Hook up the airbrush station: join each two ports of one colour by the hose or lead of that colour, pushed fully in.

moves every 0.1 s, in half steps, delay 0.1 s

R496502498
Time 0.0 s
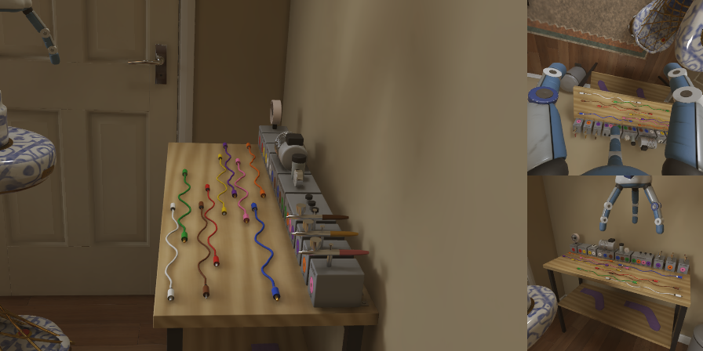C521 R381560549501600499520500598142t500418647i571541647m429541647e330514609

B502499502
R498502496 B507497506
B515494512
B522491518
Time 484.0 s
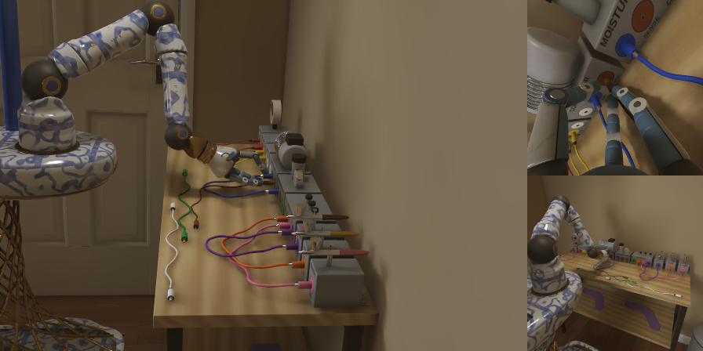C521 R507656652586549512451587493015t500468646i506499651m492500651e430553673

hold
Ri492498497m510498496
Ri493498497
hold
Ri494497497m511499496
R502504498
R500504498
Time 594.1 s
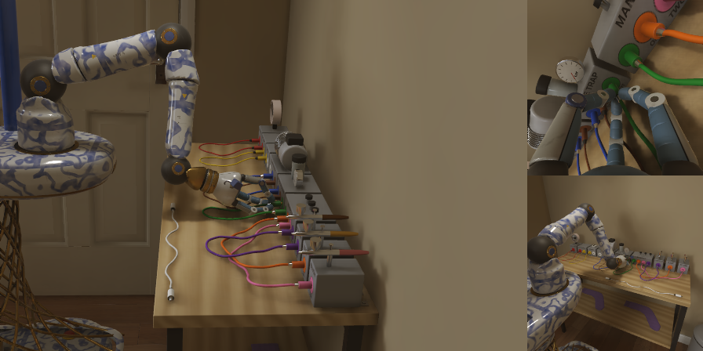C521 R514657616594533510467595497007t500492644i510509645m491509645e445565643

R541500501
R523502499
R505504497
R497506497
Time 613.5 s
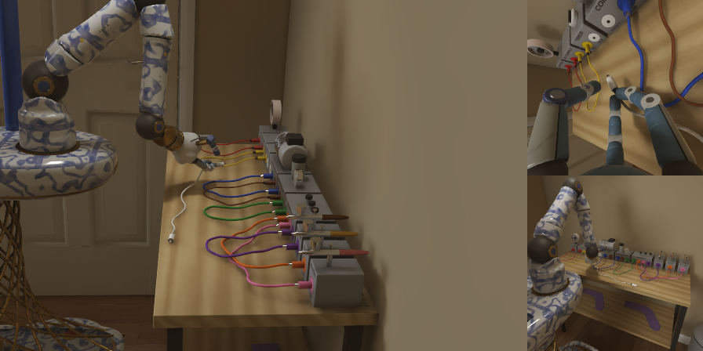C521 R475651669562557554457582463017t500468646i508505647m493504649e427536645

R548506562501538496500e454516635
R550506562501538496500e445520631
R550504564499538496500e436526627
R550506562498540498500e430534624
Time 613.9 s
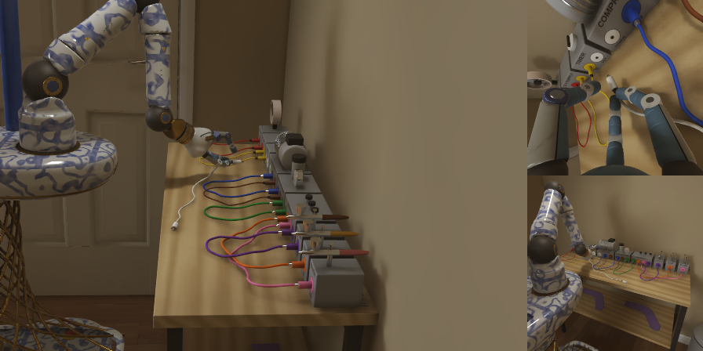C521 R486652682575555536450583477017t500468646i508505647m493504649e420539669

R549510560500536498500e434548617
R543514548501524496500e451556596
R534516534499514496500e468558573
R519510516e482542545
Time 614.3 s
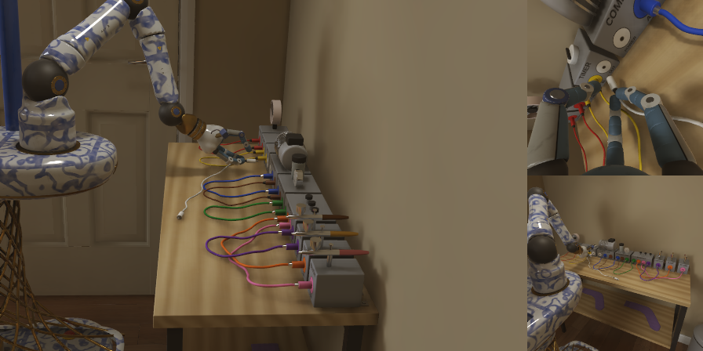C521 R496654693582554519447584488017t500468646i508505647m493504649e409545689

R507504504e488526528
hold
hold
hold
hold
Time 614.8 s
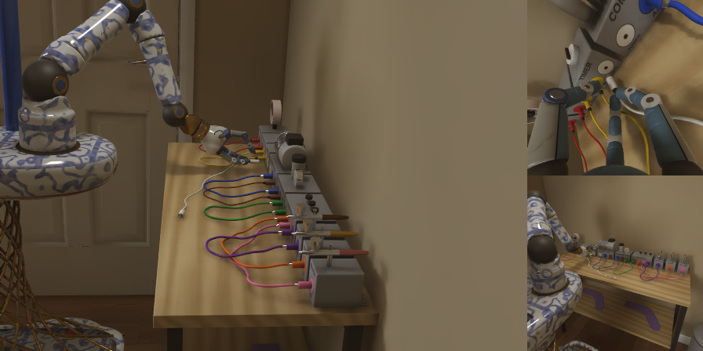C521 R497655695582554518448584488017t500468646i508505647m493504649e407548693

hold
hold
R499500494
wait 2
R501500494
R504496489
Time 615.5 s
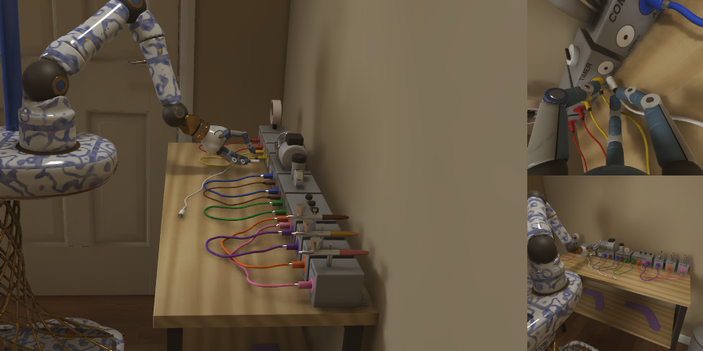C521 R497655695582554518448584488017t500468646i508505647m493504649e407548693

R509494486
R511496486
R512498490
R510500494
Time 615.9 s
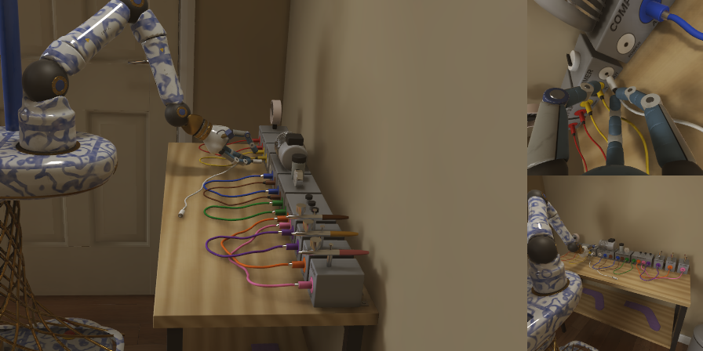C521 R500654693582554517448584488017t500468646i508505647m493504649e409548692

R507502497
hold
hold
hold
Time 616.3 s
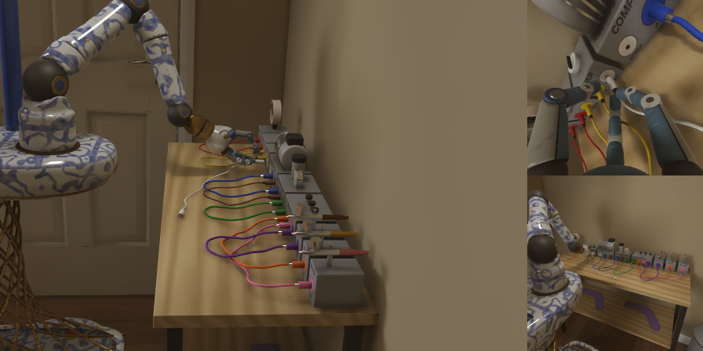C521 R501654693582554517448584488017t500468646i508505647m493504649e409548691

hold
R500504500
R500504502
R502506502
R504506501
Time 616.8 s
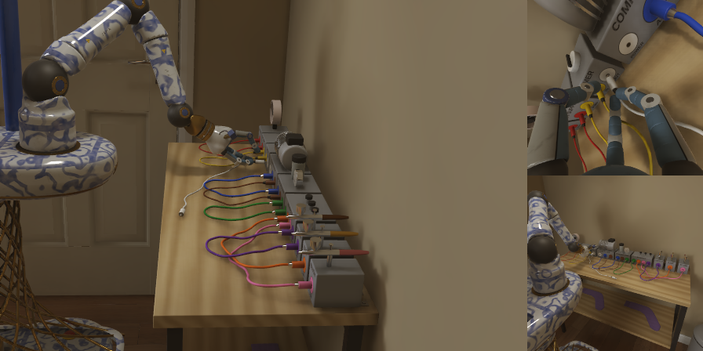C521 R501655694582554518448584488017t500468646i508505647m493504649e409549692

R506506501
R506506499
R505502497
R507498495502498502500m508500498
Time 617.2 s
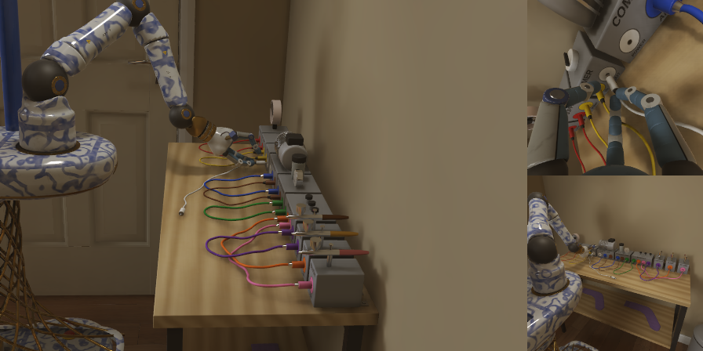C521 R502656695582554518447584488017t500468646i508506647m493504649e410550693

R508494491501494504500
R508494490501492506500m509500498
R506496491
R505498495500498500500m509499497
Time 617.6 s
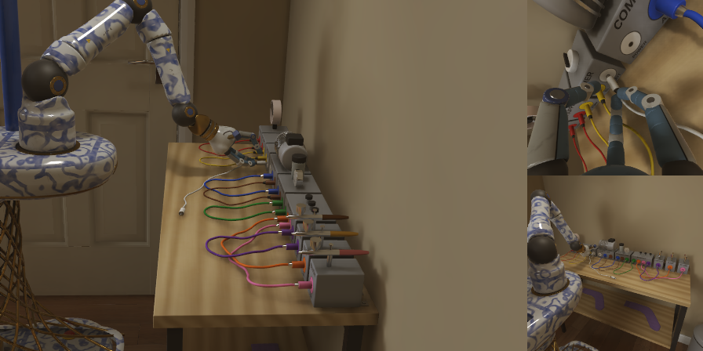C521 R503655694580557521445582486019t500468646i509507647m495506650e412548689

hold
Rm509499497
hold
Rm509499497
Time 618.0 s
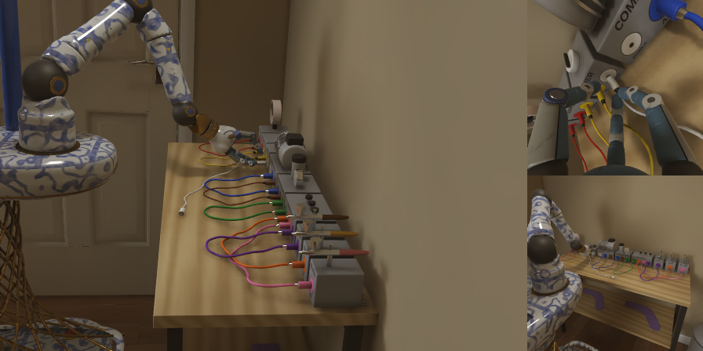C521 R503655694579557521445582486019t500468646i510508648m496507650e412547688

Rm509499497
R505500497m509499497
R509498498m509499497
R513498499m509499497
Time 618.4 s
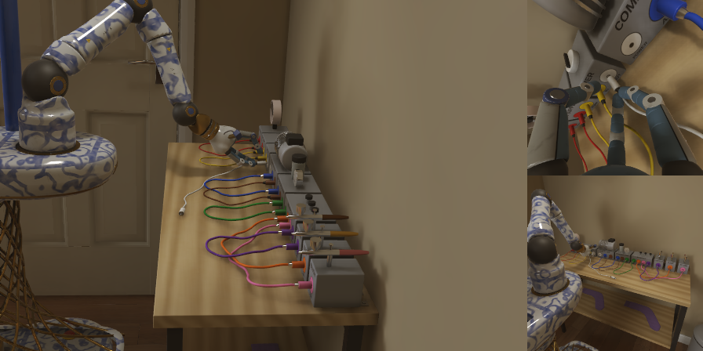C521 R503655694579557521445582486020t500468646i511508648m497507651e412547688

R516498499m509499497
R518498500i489488493
R516498499i486483490
Rm509494496
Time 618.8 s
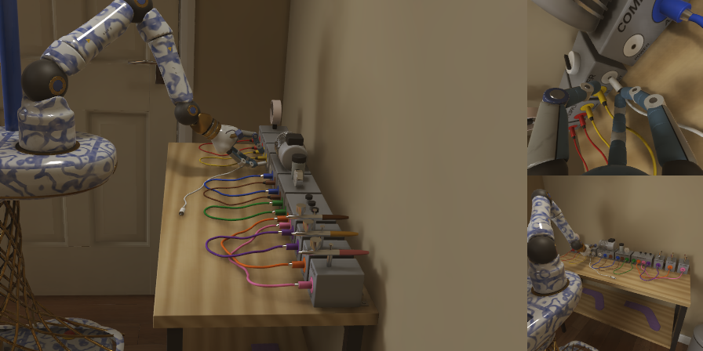C521 R504655695579558521444582486024t500468646i512512649m498511651e413547688

Ri485488491
Ri494497497m505496497
hold
hold
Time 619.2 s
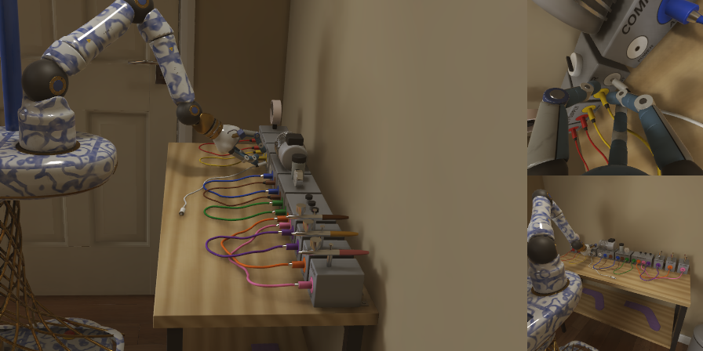C521 R506654695579557521445582486016t500468646i498495640m504510649e413547687

hold
Ri511509505m493505500
Ri513511507m488503502
Ri512511506m487500502
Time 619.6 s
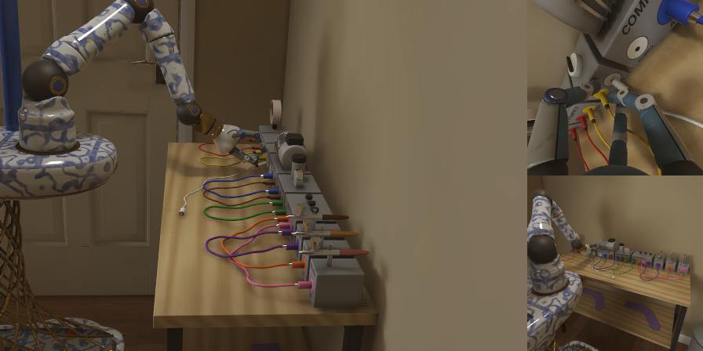C521 R506654695579557521445582486015t500468646i502498642m502512648e413547687

Rm485497501
Rm491498500
R499502496i505505502m502500499
Ri507507503m507501500
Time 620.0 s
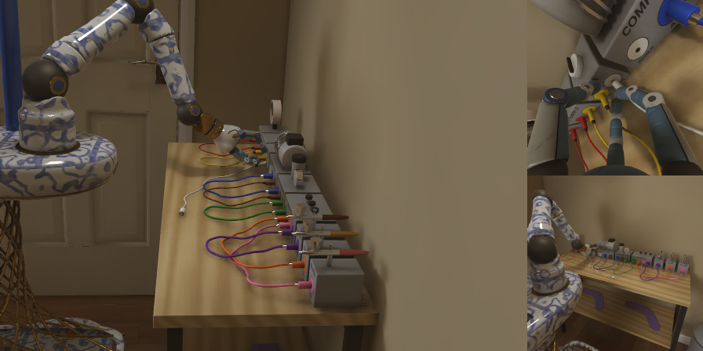C521 R506654695580557521445582486023t500468646i510505646m487510650e413548687

Ri508508503m508501499
Ri507507503m505500500
Ri503504502
Ri497497499m503500500
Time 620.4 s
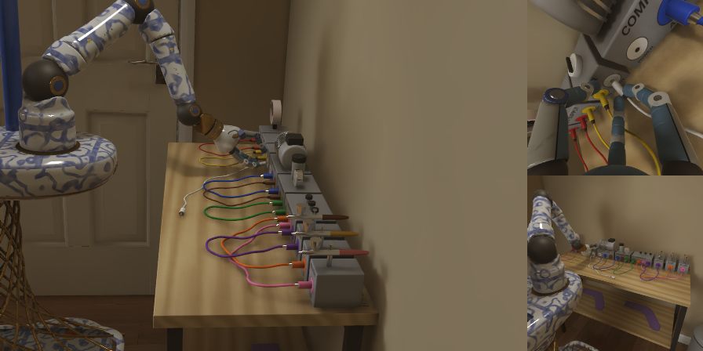C521 R506654695580557521445582486028t500468646i518512649m495511650e413548688

Ri495495498m504500499
R499502496t500512500i500498497m491500497
R495506495502506490500i502500498m483500495
R493510494505512478500i503501498m482501495
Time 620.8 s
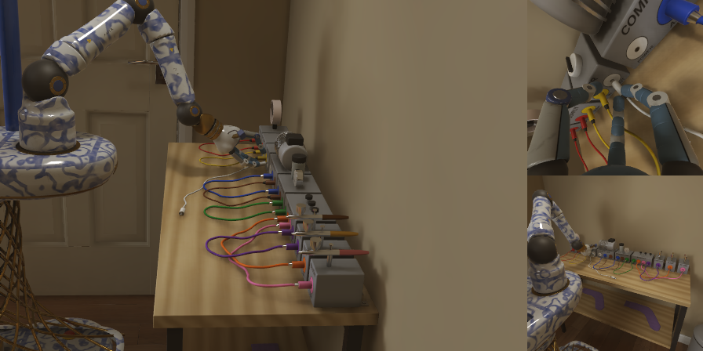C521 R506655695580556521446583487022t500474647i516509647m492509648e413548688

R489512496506514473500i502501500m492501499
R489514494504516470500
R489512494502516472500m501501502
R491510494501512476500e474566546
